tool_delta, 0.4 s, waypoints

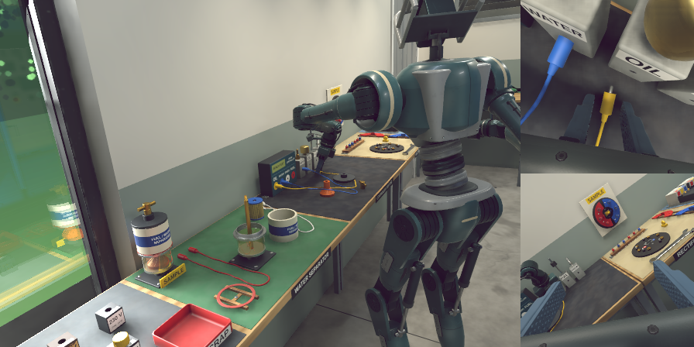R 766 379 1566, -58 7 81, 78 34 52, 110. L 219 545 1673, -32 94 12, 36 1 93, 33. Base. Camera 567, -3 31 95, 100 10 0

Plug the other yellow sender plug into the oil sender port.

R500500500 L500500508500500500500 B500500500
